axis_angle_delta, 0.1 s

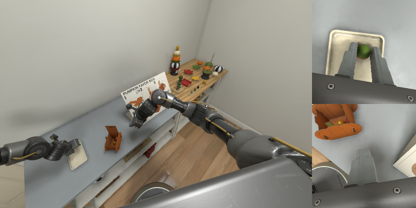R 517 54 143, 13 57 -81, 97 -24 0, 0. L 519 446 28, 50 20 -84, 38 -92 0, 23. Base. Camera 128 -18 718, 67 -16 -72, -23 -97 0

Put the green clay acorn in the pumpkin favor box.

right position: 0.0 0.0 0.0; gripper: 0.0
left position: 0.0 -0.2 2.5; rotation: -0.02 0.02 -1.00 0.5; gripper: 1.3
base: 0.0 0.0 0.0
